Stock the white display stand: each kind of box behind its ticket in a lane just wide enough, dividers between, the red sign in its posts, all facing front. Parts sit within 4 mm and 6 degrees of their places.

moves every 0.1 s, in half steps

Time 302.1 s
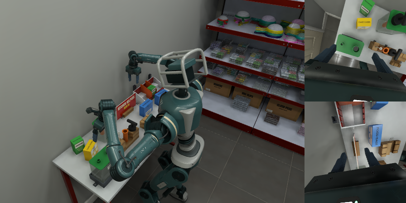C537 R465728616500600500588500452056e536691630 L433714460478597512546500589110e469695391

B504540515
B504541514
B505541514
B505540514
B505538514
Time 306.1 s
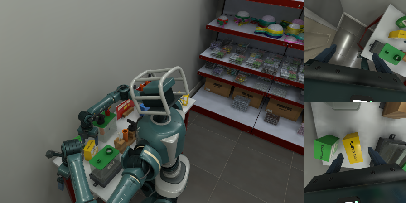C537 R406763490500600500598500478076e456702545 L411714396477597508533500594110e456695333

hold
R500500502
hold
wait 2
R500502500
R498506500
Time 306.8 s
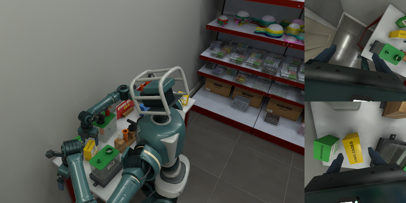C537 R406764490500600500598500478076e456703545 L411714396477597508533500594110e456695333

R496510499500502500500
R494510497
R496510497
R496512499
R496512499500502500500
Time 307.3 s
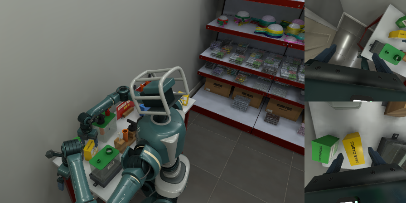C537 R405767490500600500597500477076e455704544 L411714396477597508533500594110e456695333

R496512499
R498512500
R500512500
R500510500
R500510500
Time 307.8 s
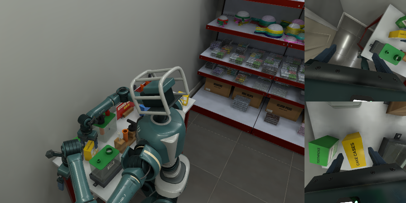C537 R405769490500600500597500477076e455706544 L411714396477597508533500594110e456695333

R500512498
R500514498
R500512500
R502508502
hold
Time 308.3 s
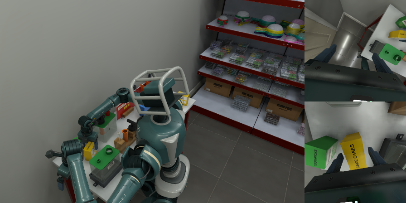C537 R405772490500600500597500477076e455707544 L411714396477597508533500594110e456695333

R500500500
hold
R500500500500500500470
R500500500
hold
hold
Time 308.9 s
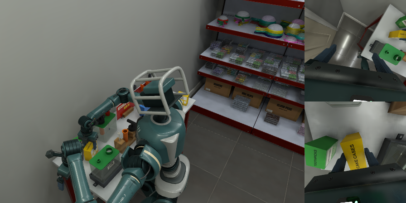C537 R405772490500600500597500477055e455707544 L411714396477597508533500594110e456695333

hold
hold
hold
R500500500500500500496
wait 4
R500468500
R500434500
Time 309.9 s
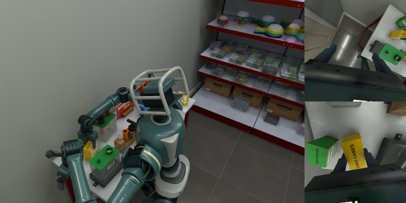C537 R405768490500600500597500477049e455706544 L411714396477597508533500594110e456695333

R500398500
R502378500
R500366500
R502366500
R505368505
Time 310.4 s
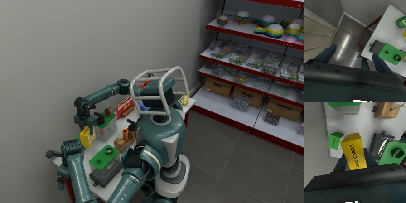C537 R405739490500600500597500477049e456691544 L411714396477597508533500594110e456695333

R510370514e513428496
R520378536500502498500e526426513
R533390558500504498500e541426531
R545418583500506498500e560434555
R556444601500506498500e571454573
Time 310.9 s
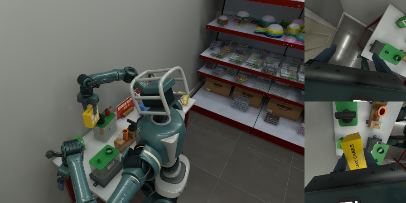C537 R413708504501600500596499474049e465672550 L411714396477597509533500594110e456695333

R562474612500508498500e579478584
R563494618501508496500e585488583
R565506618499508496500e588502580
R565510618499508496500
R565512618499508496500
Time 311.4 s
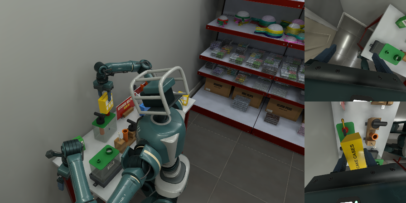C537 R430707534503600499594496467049e487671572 L411714396477597509533500594110e456695333

R563510618501508496500
R564510616501508496500
R564510616501508496500e586532541
R565510618500508498500e586528533
R565510618500510498500e581530526
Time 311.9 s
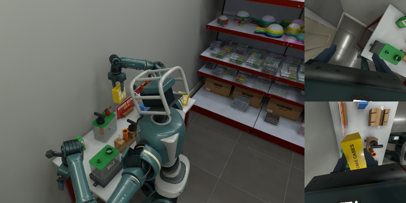C537 R447710565506600498591494460049e510679584 L411714396477597509533500594110e456695333

R565510618501510496500e572530518
R563510618501508496500e563530513
R564510616501508496500e562516506
R564510616498508498500e557502501
R565508618500508498500e549498498
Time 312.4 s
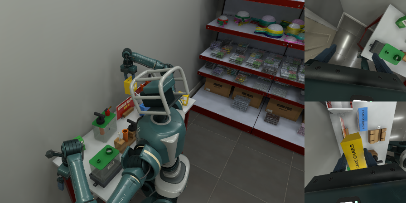C537 R464713596508600495588491453049e528685587 L411714396477597509533500594110e456695333

R565510620500508498500e537500498
R565510618501508496500e525500498
R563514618501508496500e512500498
R562524616501508496500
R558538611500508498500
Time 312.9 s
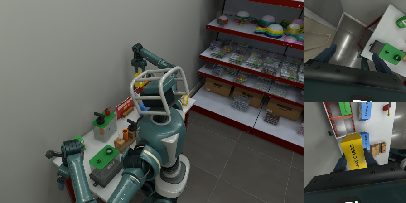C537 R481718626510599493584488447049e533686587 L411714396477597509533500594110e456695333

R549560595502506498500
R538576575502506498500
R523570546
R509552522
R499530506
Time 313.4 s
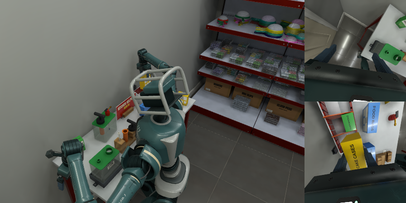C537 R489734639511599493582487444049e532690588 L411714396477597508533500594110e456695333

R498514502
R498504500
hold
R500500500
hold
R500502500
R500520498498500498500
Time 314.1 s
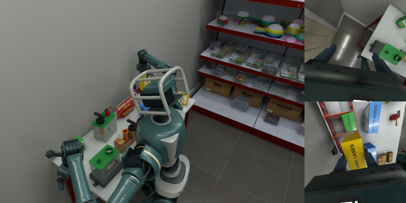C537 R489736640511599493582487444049e533690588 L411714396477597508533500594110e456695333

R501538496
R501540496
R500532498
R500526500
R502528500
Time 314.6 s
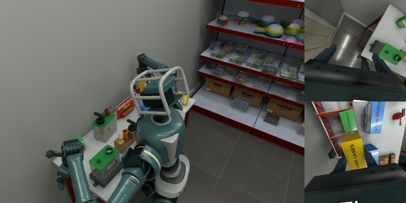C537 R489745639512599493582486444049e533693588 L411714396477597508533500594110e456695333

R502530502
R503534505
R501538504
R500540500
R498540498
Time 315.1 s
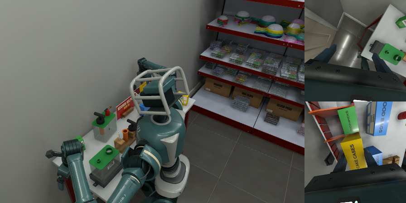C537 R489754639512599493582486444049e533695588 L411714396477597508533500594110e456695333

R498540498
R498532500
R500522500
R498516502
R495514503
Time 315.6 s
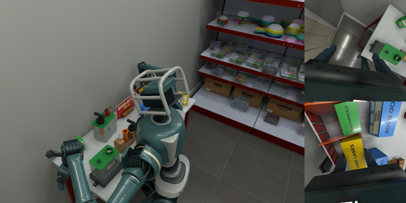C537 R489762639512599493582486444049e533697588 L411714396477597508533500594110e456695333

R498516502504500503500
R505518497507500507500
R511522494508500512500
R509524493508500513500
R507526495506500511500
